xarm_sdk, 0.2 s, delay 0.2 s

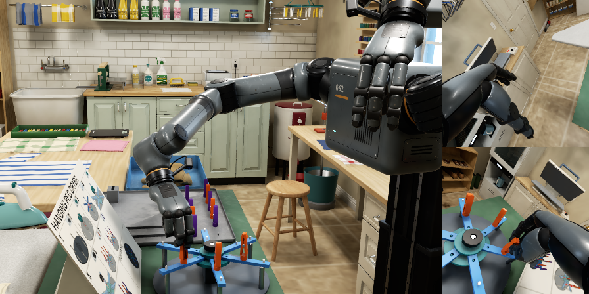R 553 2 124, -8 9 -99, -10 99 10, 0, tips 17 40 122, 25 61 125, 6 46 121, -14 43 56. L 360 398 481, 0 0 -100, -73 -69 0, 96, tips 17 13 122, 29 -106 123, 6 -107 125, -18 -107 121. Base. Camera 808 1005 605, -31 -92 -24, -95 32 2
right.set_servo_cartesian([552.7, 1.9, 123.8, 174.5, -3.9, -173.9])
right.set_gripper_position(0)
right.move_thumb(16.7, 40.3, 121.9)
right.move_index(24.8, 61.2, 124.5)
right.move_middle(5.6, 45.7, 121.4)
right.move_ring(-13.6, 43.2, 56.2)
left.set_servo_cartesian([360.2, 397.5, 480.8, 179.8, 0.2, -46.6])
left.set_gripper_position(850)
left.move_thumb(16.9, 12.7, 122.0)
left.move_index(29.1, -106.0, 123.5)
left.move_middle(5.6, -106.9, 124.6)
left.move_ring(-18.0, -107.0, 121.0)
base.move(0.0, 0.0, 0.0)

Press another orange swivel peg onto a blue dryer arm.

right.set_servo_cartesian([553.3, -1.7, 122.2, 174.8, -4.1, -173.8])
right.move_thumb(20.7, 61.7, 112.0)
right.move_index(23.8, 44.4, 118.3)
right.move_middle(5.6, 38.9, 117.6)
right.move_ring(-13.4, 43.3, 56.2)
left.set_servo_cartesian([362.0, 397.3, 480.6, 179.8, 0.2, -46.6])
base.move(0.1, -0.1, 0.0)
